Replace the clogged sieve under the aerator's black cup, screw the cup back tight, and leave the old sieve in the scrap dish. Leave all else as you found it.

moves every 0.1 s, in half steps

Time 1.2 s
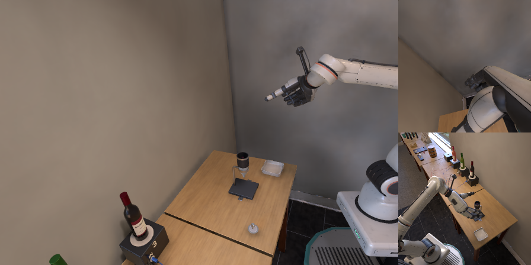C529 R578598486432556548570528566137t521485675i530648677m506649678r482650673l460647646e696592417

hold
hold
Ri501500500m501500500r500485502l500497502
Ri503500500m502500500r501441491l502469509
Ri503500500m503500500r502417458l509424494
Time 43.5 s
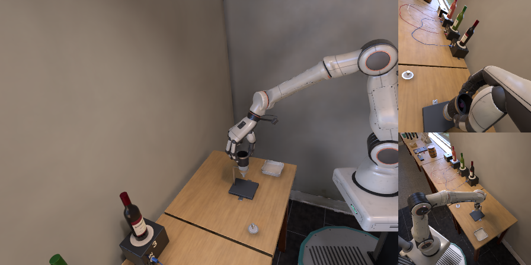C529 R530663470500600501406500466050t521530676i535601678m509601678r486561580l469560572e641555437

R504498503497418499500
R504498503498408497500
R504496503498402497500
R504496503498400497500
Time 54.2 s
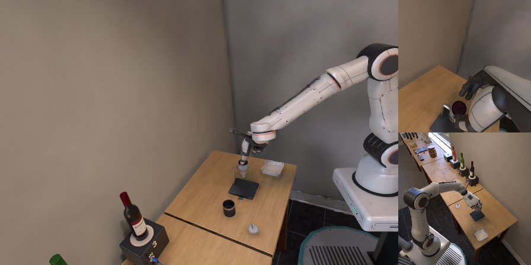C529 R532665470468594511534500594046t521532677i534598678m509600678r486557593l469555585e636556424

Rt500504500i500494500m500495500
Rt500504500i500494500m500495500
Rt500505500i500494500m500495500
Rt500505500i500494500m500495500
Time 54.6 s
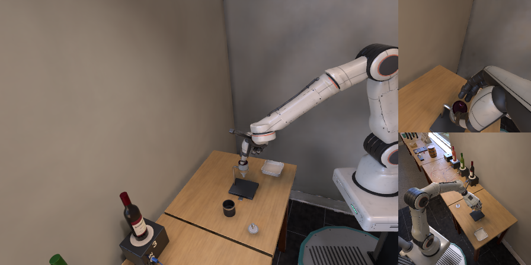C529 R532666470468594511534500594034t522537677i534590678m509593678r486557593l469555585e636556425

Rt500505500i500493500m500495500
Rt500505500i500493500m500495500
Rt500505500i500493500m500495500
Rt499505500i500493499m500495500
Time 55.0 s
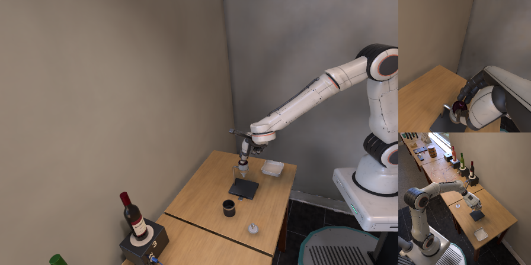C529 R532666470468594511534500594020t522543677i534582679m509587678r486557593l469555585e636556425

Rt499505500i499493499m500495500
Rt500505500i499494500m500495500
Rt500506500m500495500
Rt500503500i500500499m500495500
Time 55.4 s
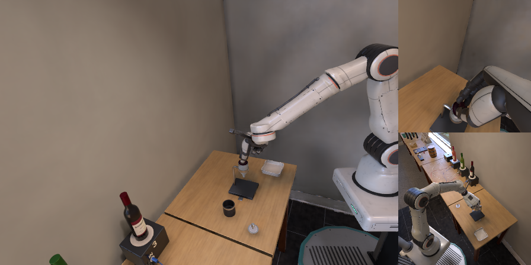C529 R532666470468594511534500594009t521548677i534576679m509580678r486557593l469555585e636556425

Rt500500499i500500499m500495500
Rm500495500
Rt501506499i499497500m500499500
Rt501511498i499495499m499499498r500501497l501501497
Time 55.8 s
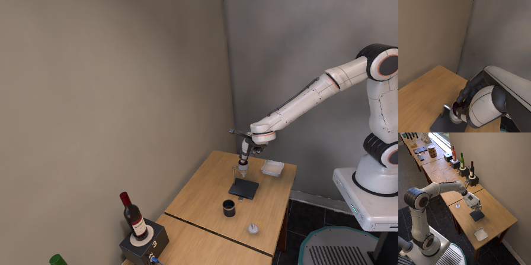C529 R532666470468594511534500594007t521548676i534576678m509576679r486557593l469555585e636556425

Rt501512497i499495498m499498497r500500496l501501496
R502496499i499494498m500496498r500500496
R502486499t501509498i498493498r500500496l501501496
R503474501m500497499r499500496
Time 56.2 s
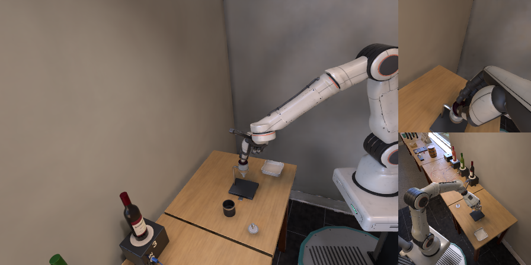C529 R532665470468594511534500594003t521552676i534576679m509576677r486557589l470557580e636556424

R508462507500502500500i498492497r499500496l501501497
R517458514500506500500t502510497r500501496l500501497
R539490529499510498500r500501496l500501497
R561528544498514497500t502511497r500501496l500501497
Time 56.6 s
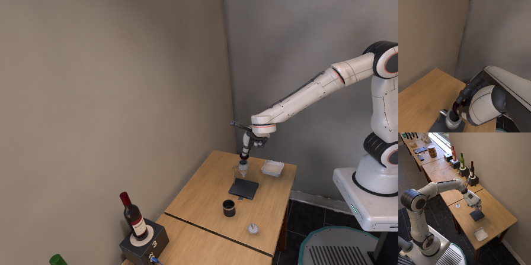C529 R536659473469594512537500593003t521552677i534575678m509576677r486558584l470558576e641554425

R570550552497516495500t502512496i498492497m500496498l500501497
R571554554499518494500r499502498
R570554552499518494500r499502498
R572556552499518494500i497491497
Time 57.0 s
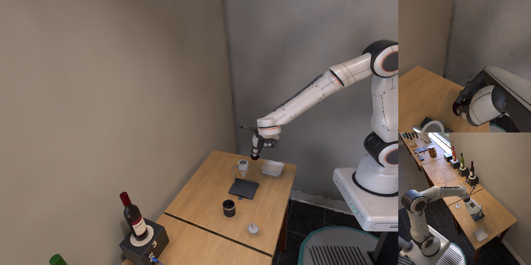C529 R551671484474596514549501587002t521552676i534575678m509576677r486559580l469559573e641554427

R572556552496520493500r500502499
R570554553496520493500
R570554553499518494500
R567554550499518494500
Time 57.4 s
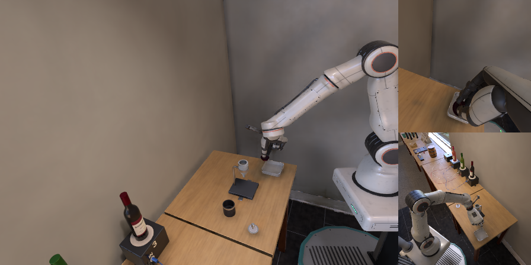C529 R567683495480597514560501580002t520552676i534575679m509576677r486561580l469559573e639555431

R562558546499518494500
R551556538498514497500
R533552523499510498500
R515540510501506497500
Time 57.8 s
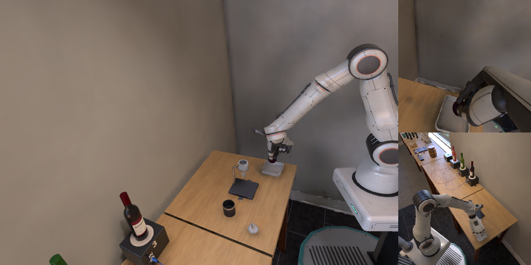C529 R578696503484598514568501573002t520552676i534575679m509576677r486561580l469559573e633558437

R503520501
hold
Rt503512497i498490496m500497499
hold
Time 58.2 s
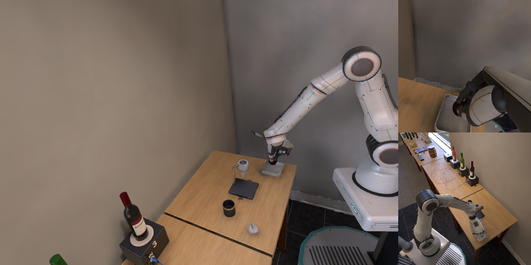C529 R579698503485598514569500572002t520552676i534575679m509576677r486561580l469559573e631559438

hold
hold
hold
R500500500
hold
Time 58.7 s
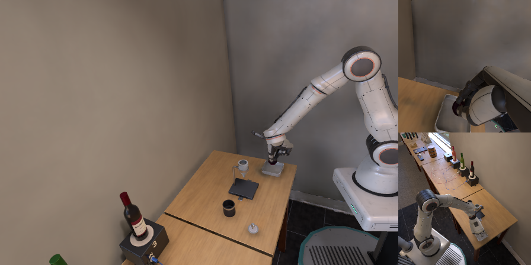C529 R578698503485598514569500572002t521552677i534575678m509576677r486561580l469559573e630559438

hold
hold
R501514497
R501532497
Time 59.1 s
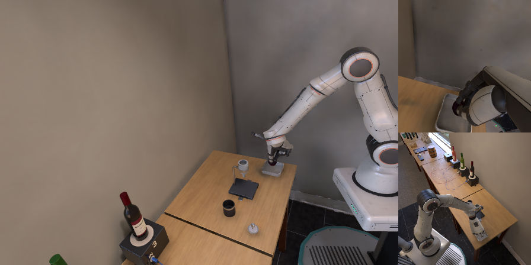C529 R578701503485598514569500572002t521552677i534575678m509576677r486561580l469559573e629559438

R501538497
R501536497
R501528497
R501520497
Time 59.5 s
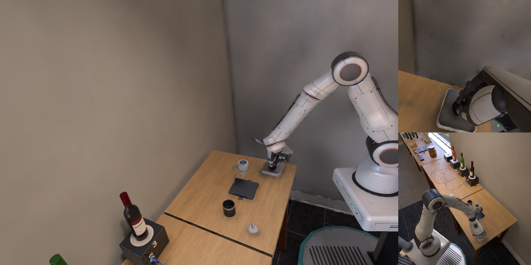C529 R578708503485598515569500572002t521552677i534575678m509576677r486561580l469559573e624562441

hold
R502502499
hold
hold
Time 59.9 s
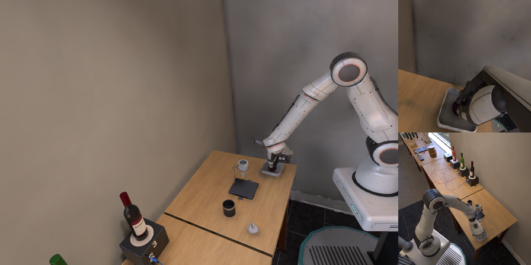C529 R578709503485598514569500572002t521552677i534575678m509576677r486561580l469559573e623563441

Rt503509497i498492497m500498499
Rt501503499i499497499m500499500
Rt500499500i500501500m500501500
R500498500t500499500i500502500m500502500
Rt500498500i500502500m500502500
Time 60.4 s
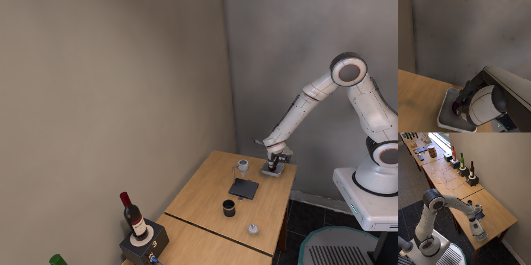C529 R578709503485598514569500572005t520550677i535577679m509577677r486561580l469559573e623563441

Rt500498500i500502500m500503500
Rt500495500i500507500m500507500r500499502l500499502
Rt501491500i499515500m500512500r500500505l500500504
Rt501486500i499517500m500516501r500498505l500498504
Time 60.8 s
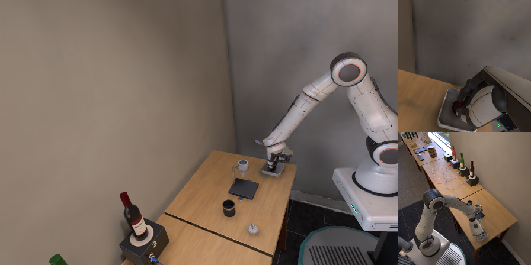C529 R578709503485598514569500572019t521545677i535585679m509585677r486560582l469559575e623563441

Rt501486500i499516500m500516501r500495506l502496505
Rt500492500r500497506l501497505
Rr500498505l501500503
Rl501500502
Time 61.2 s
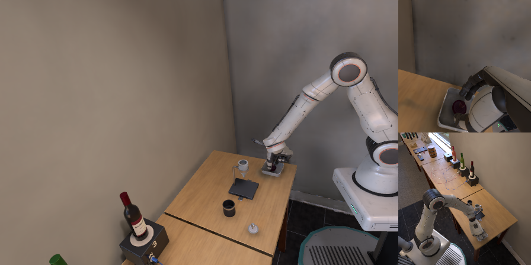C529 R578709503485598514569500572047t521532677i534600679m509600678r486556590l470555581e623563441

Rr500500503l501500503
hold
Rr500501502l500500502
R503498501r500501501l500500502
Rl500500501
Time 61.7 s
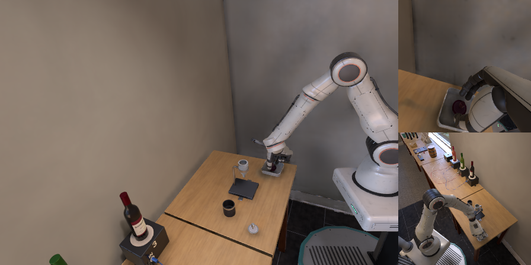C529 R578709503485598514569500572047t521532677i534600679m509601678r486557593l470555584e623563441

R502496499r500500501
R502484499
R501468497
R495450487500494500500
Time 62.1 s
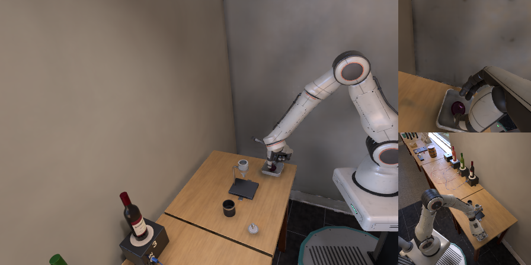C529 R578705503485598515569500572047t521532677i534600679m509601678r486557594l470555584e625561440

R486440471499488498500
R472456442496482497500
R459482418495478496500
R452494405497474495500
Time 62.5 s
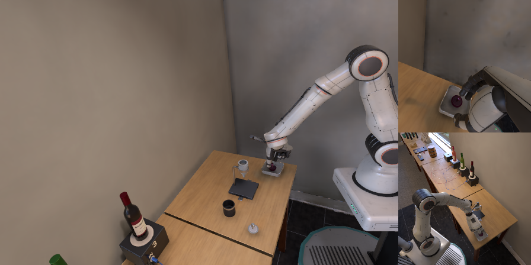C529 R572696491485598511559500580047t521532677i534601679m509601678r486557594l470555584e632558433

R452496405497472495500
R452496405495470496500
R453496407495468496500
R452496405494468494500
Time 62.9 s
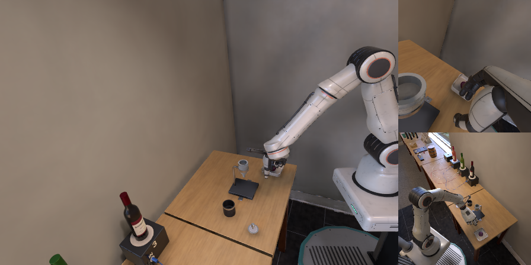C529 R561695471488599507541498591047t521532677i534601679m509601678r486557594l470555584e631557426

R451496404494468494500
R452498405495468496500
R452498405495466496500
R451496404496466493500
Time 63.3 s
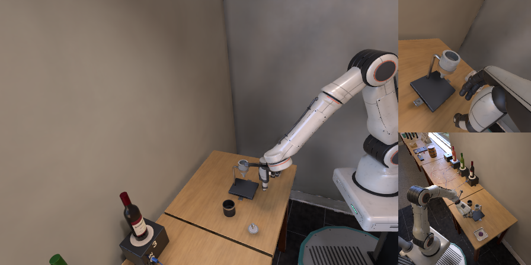C529 R551695450491600503518499598047t521532677i534601679m509601678r486557594l470555584e629558420

R452494405496468493500
R451496404497468495500
R452496405497470495500
R452496405497470495500
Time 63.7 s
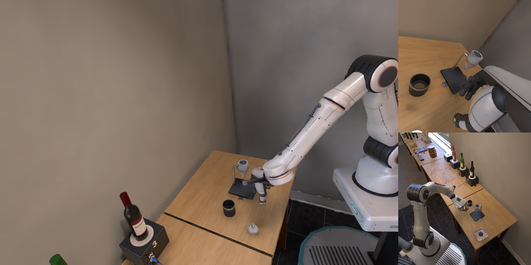C529 R540694429496600501494499600047t521532677i534601679m509601678r486557594l470555584e624561414

R453496407498472497500
R455504411498476497500
R461512421498478497500
R475524450497484499500
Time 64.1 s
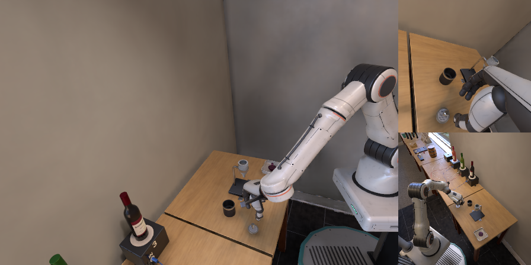C529 R530695410500600501476499597047t521532677i534601679m509601678r486557594l470555584e618565406

R488530479498490501500
R498522497498494501500
hold
hold
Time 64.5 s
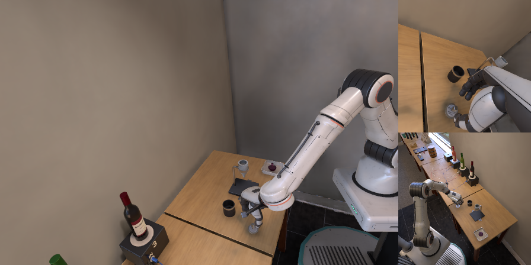C529 R528699407500600501471499596047t521532677i534601679m509601678r486557594l470555584e616567404

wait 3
R504498503
hold
R502498503
hold
hold
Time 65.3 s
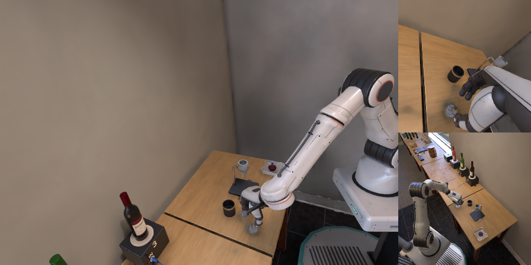C529 R528699407500600500471500596047t521532677i534601679m509601678r486557594l470555584e616567405

hold
R503510501t500505500i500493500m500494500
R503522501
R502534499t500505500i500493500m500494500
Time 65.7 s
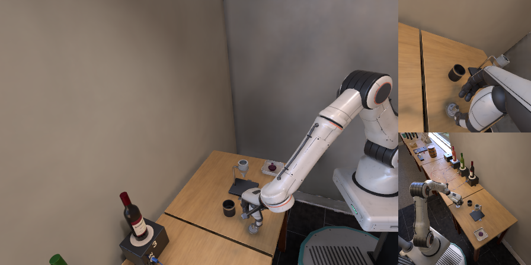C529 R528703407500600500471500596037t521537677i534594679m509595678r486557594l470555584e615568404

R499538498t500504500i500493500m500494500
R500534500t500504500i500493500m500494500
R502524499t500504500i500493500m500494500
R503510501t500505500i500493500m500494500
